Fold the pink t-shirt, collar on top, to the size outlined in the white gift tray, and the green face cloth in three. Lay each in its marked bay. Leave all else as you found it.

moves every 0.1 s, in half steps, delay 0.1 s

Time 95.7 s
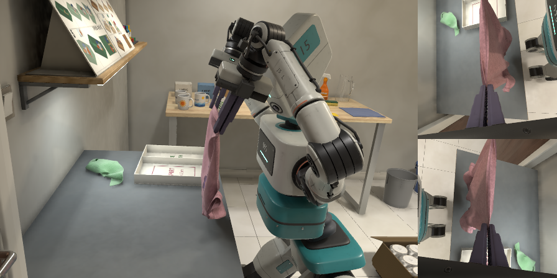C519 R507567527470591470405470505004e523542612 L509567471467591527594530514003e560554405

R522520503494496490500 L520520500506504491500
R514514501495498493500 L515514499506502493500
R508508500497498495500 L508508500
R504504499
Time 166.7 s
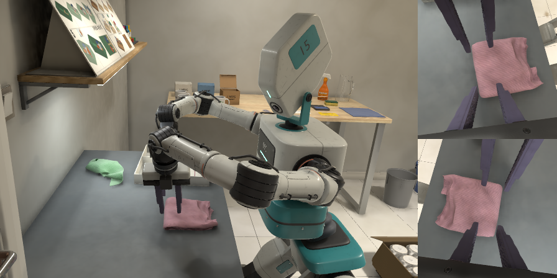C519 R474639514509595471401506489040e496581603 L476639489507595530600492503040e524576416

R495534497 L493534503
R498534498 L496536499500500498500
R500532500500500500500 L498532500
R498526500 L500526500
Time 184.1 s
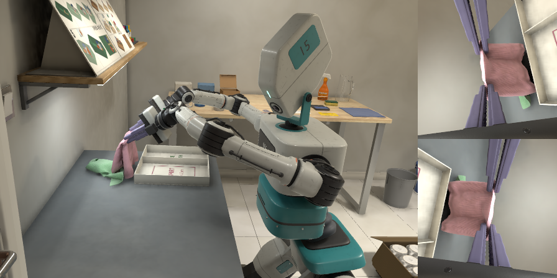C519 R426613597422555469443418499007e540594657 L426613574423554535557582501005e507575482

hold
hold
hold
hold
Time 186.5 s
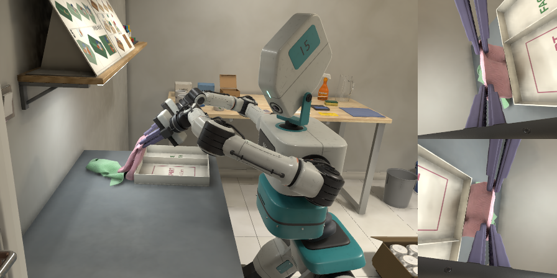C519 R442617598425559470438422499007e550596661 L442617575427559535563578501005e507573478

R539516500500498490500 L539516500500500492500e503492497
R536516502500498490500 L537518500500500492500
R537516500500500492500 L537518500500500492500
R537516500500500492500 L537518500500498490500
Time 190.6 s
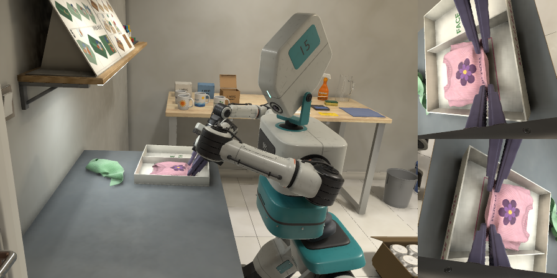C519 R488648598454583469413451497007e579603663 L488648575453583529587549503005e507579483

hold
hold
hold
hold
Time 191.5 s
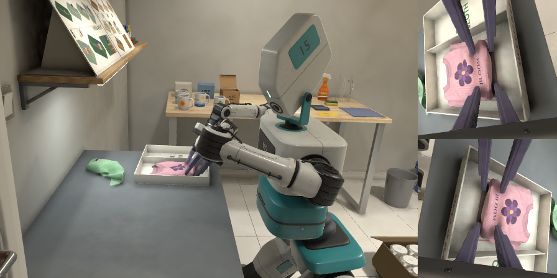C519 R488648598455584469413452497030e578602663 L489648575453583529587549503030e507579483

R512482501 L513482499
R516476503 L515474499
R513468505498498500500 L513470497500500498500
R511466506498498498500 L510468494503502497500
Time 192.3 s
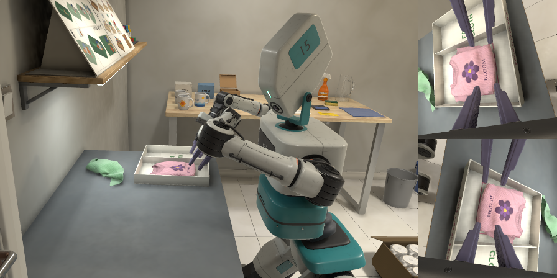C519 R492636601458585466411455498030e580603662 L493636572457584532589545503030e507574478

R492472519496500491500 L492474482506504491500
R487474520496500491500 L485474482506504491500
R481478520496498491500 L479476483506502491500
R479482520496500491500 L477480483504502491500
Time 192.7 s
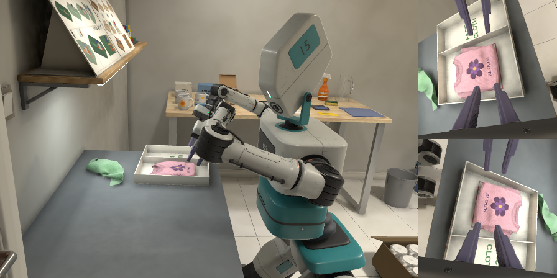C519 R490630605465586463408461498030e575602663 L490629568463585538592539502030e506575469

R482486515497500493500 L483486486504502493500
R488492510499500496500 L488492491
L493498494500500498500
R498500502
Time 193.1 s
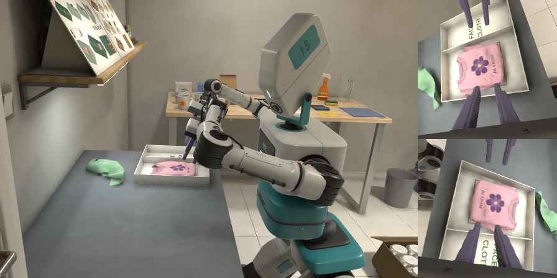C519 R486627608469587462406466498030e569600663 L487627566468586540594535502030e505576464

L500500500
hold
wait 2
R498500502502498500506 L498500502
R493500503504494501500 L493500503502500498500
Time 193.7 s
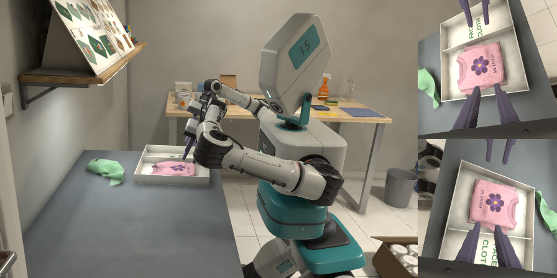C519 R486627608469587462406466498030e569600663 L487627566468586540594534502030e505576464

R489498506506488499500 L485502505505498495500
R482498508508484500500 L476500507508496493500
R477498509510478500500 L469500512508494493500
R473496510514474501500 L462502514510494492500
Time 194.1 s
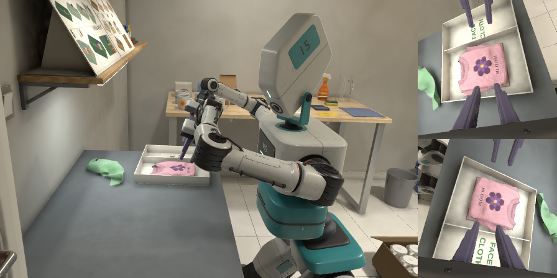C519 R484627609472589463407466490036e564598663 L484627567470586542595531504030e505578464

R469496512516470501500 L460504516510492490500
R469498512516468501500 L458506515510492490500
R468498514516468501500 L461506520512492490500
R469498512516468501500 L461506518512492490500e496518507
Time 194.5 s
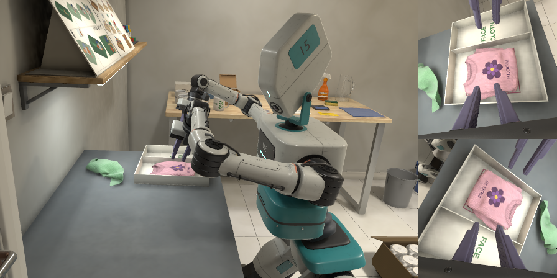C519 R477626612479592468412468465036e554595662 L475628570473584547596524512030e504583465

R470500508516468501500 L461506518512492490500e498514510
R472500508514468501500e462486488 L463508520512492490500
R472500506512466501500e464482486 L465510521512492492500
R472500506512466503500 L465510521511492494500
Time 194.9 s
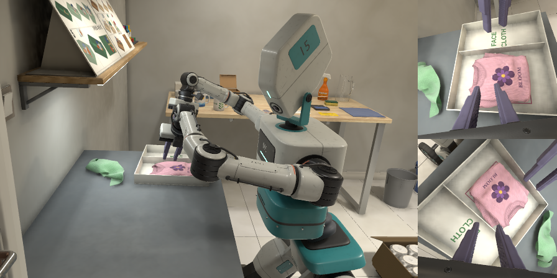C519 R471626614485595474424472442036e543593659 L467629574477582553597515519030e503587467

R474502507510466500500 L464516523510492494500
R474502507510466500500 L466518525510490494500
R474504505510466500500 L466524525511490496500
R477504503510466500500 L468526526511492496500
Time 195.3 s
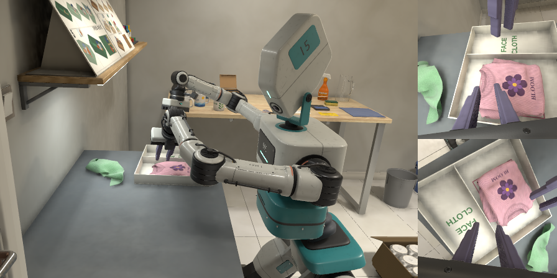C519 R465626615491597478442477422036e535590655 L459633579478579558596508526030e503592472

R477502501510466500500 L470528524510492494500
R479502502510466500500 L476530523510492494500
R481504502510464502500 L481530522509492496500
R484504500508464502500 L485532521507494497500
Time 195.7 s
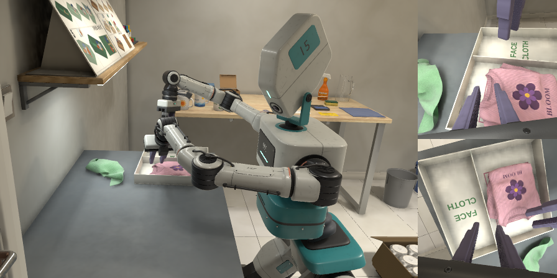C519 R460627616497599484464484408036e528588650 L453639584477575562595502532030e503598476

R484504500508468502500 L488532518
R486504499506470501500 L490534516
R490504500506474501500 L493530513
R492504500504480501500 L498526510
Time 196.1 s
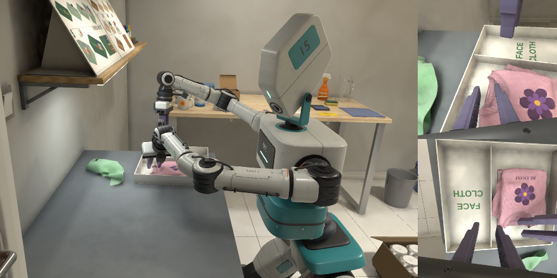C519 R456628615499599489489489401036e523587647 L450646588477573564594500535030e504603481

R496502499502486500500 L497516505
R498500500502492500500 L499510504
R498500500502496500500
hold
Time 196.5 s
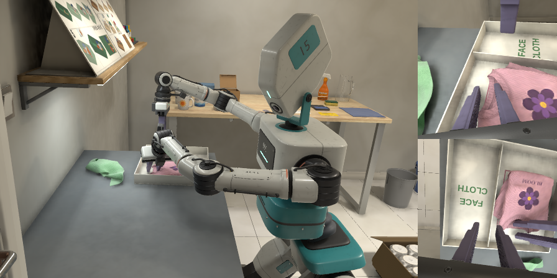C519 R455628615500600491501491400036e521587646 L449650590476573564594500535030e504605483

L500504500
hold
L502504500500498500490
L504504501
L507504504
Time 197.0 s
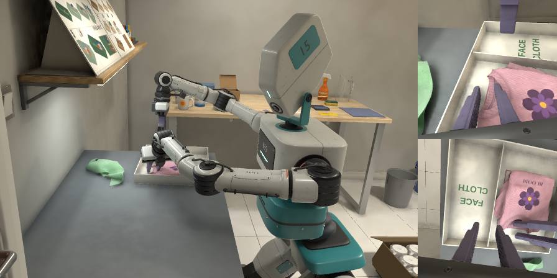C519 R455628615500600492501492400036e521587646 L449650590476573564594500535030e504605482

hold
hold
hold
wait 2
L504504501500500500490
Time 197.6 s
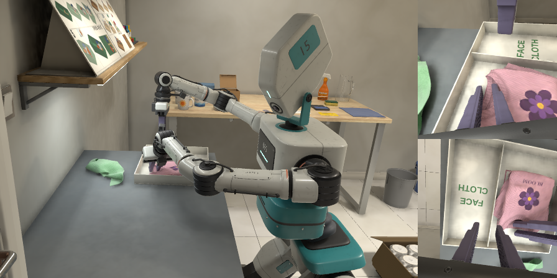C519 R455628615500600492501492400036e521587646 L450650590476573564593500536020e504605482

L506504501
L506504501
hold
hold
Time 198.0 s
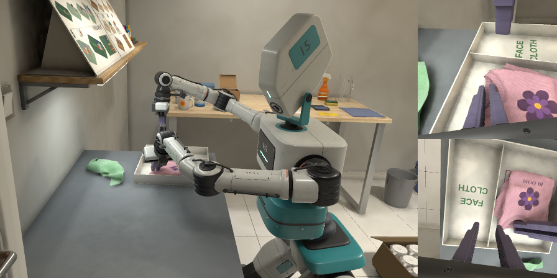C519 R455628615500600492501492400036e521587646 L451650591476572564593500536009e504606482

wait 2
L504504499498500500497
L508504502
hold
L502504500498502500497
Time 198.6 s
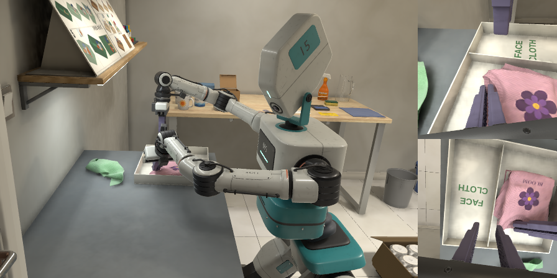C519 R455628615500600492501492400036e521587646 L452650591476573564593500536003e504605482

hold
hold
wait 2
L500500498500498500504
L500494498
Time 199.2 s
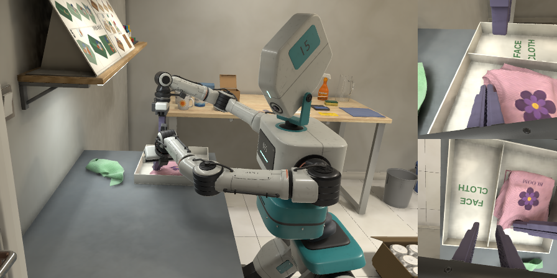C519 R455628615500600492501492400036e521587646 L452650591476573564594500535002e504605482

L502482498e499484496
L504470499e498478498
L506464499e499478496
L506460499e497474497
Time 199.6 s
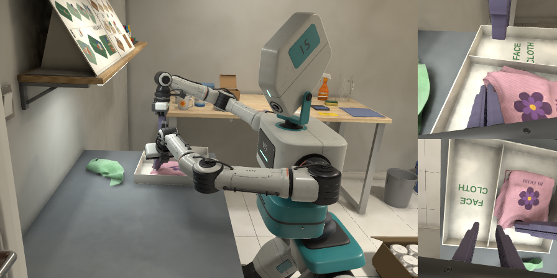C519 R455628615500600492501492400036e521586646 L453646591476573564593500536002e504603481

Re498496498 L511458498e497476495
L515458497e497480493
L517460498e499478494
L518464500
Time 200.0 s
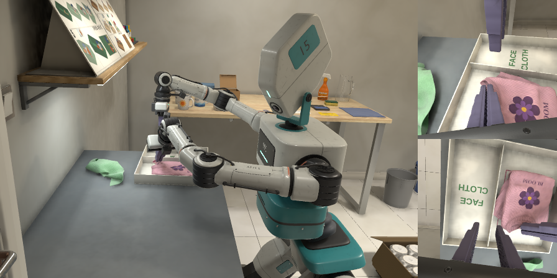C519 R455628615500600492501492400036e522585646 L455637590476573564593500536002e503598480

L520464500
L522460501
L526466502
L526470502
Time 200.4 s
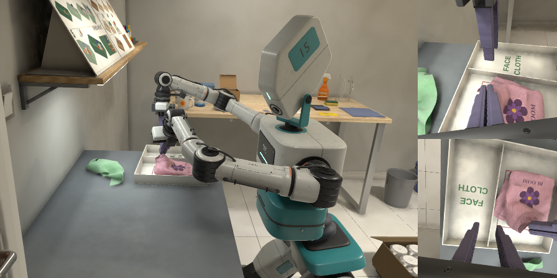C519 R455628615500600492501492400036e521587645 L459629590475573564593500536002e504593479

L529470500
L533472501
L531476501
L526482502
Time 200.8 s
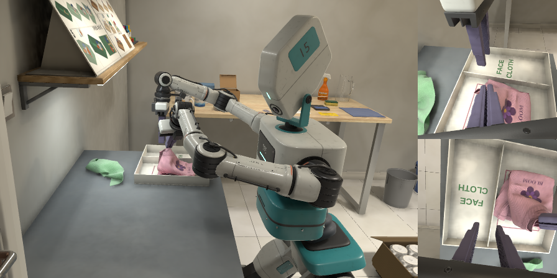C519 R455628615500600492501492400036e521587645 L466622591475573564593500536002e504589477

L518486500
L510492500
L504496501
L502500500
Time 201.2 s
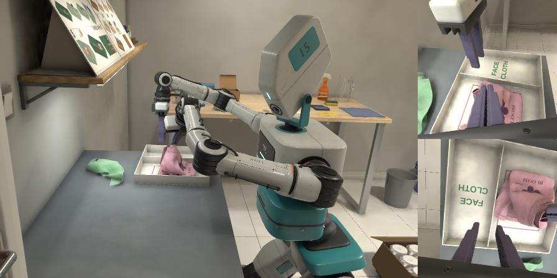C519 R455628615500600492501492400036e521587645 L470619591475573564593500536002e504587477

hold
hold
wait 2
R498504491502500500496 L506496499
R494508482504500499500 L514492501
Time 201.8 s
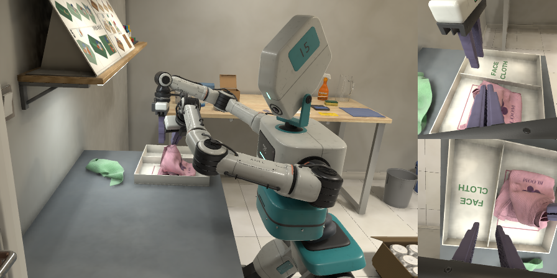C519 R455628615500600492501492400036e521587645 L470619591476573564593500536002e504587477

R493516474506500499500 L524486501
R493522468506500499500 L531484501
R497526467506500501500 L533484501497502503500
R499526469506500501500 L534486501496504509500
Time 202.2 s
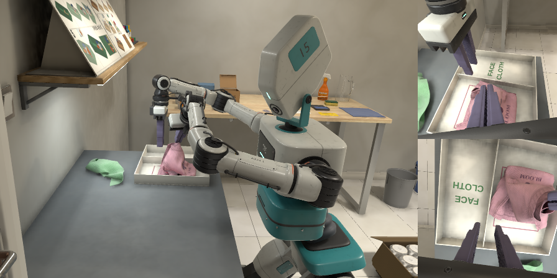C519 R454631610500600496501496400032e519587643 L475617591475573564593500536002e504585476

R502530472 L537488500495504513500
R504532474502500498500 L533490497495504513500
R502528482502500500500 L525494497495504511500
R503522486502500500500 L519496498496502509500
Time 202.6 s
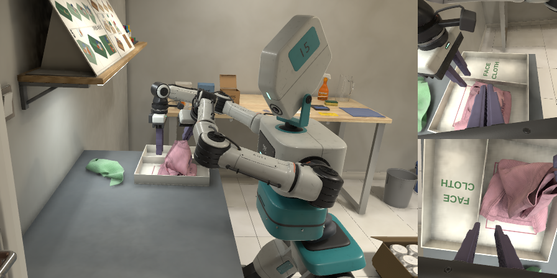C519 R454638604500600499501499400032e517589642 L482614591471573562594509533002e505581476

R501512494
L504500501
hold
hold
